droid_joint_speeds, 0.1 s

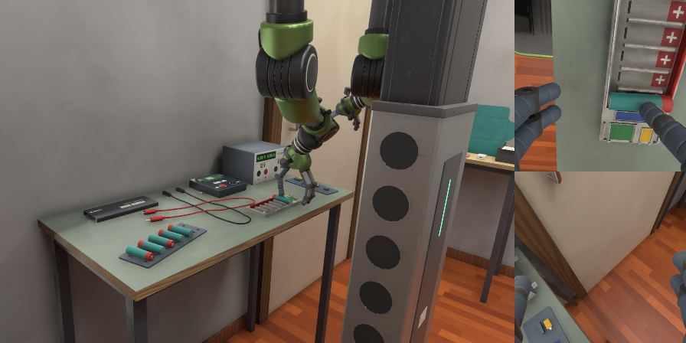R joints 72 -17 107 60 -81 34, 339 -533 217, 58 -49 -65, -65 -76 0, 126, tips 0 -75 146, 12 74 147, -12 74 147. L joints -74 6 66 -43 -66 -91, 264 -160 41, 1 0 -100, 100 0 1, 73, tips 0 46 145, 12 -44 146, -12 -44 147. Torso joints 828. Base. Camera -324 736 404, 61 -75 -27, -76 -64 5

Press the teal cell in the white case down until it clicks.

[0.00, 0.00, 0.00, 0.00, 0.00, 0.00, 0.00, 0.000, 0.000, 0.000, 0.000, 0.000, 0.000, 0.000, 0.000, 0.000, 0.02, 0.09, -0.27, -0.02, 0.14, 0.10, 0.43, 0.000, 0.000, 0.000, 0.000, 0.000, 0.000, 0.000, 0.000, 0.000, -0.001, 0.000, 0.000, 0.00]
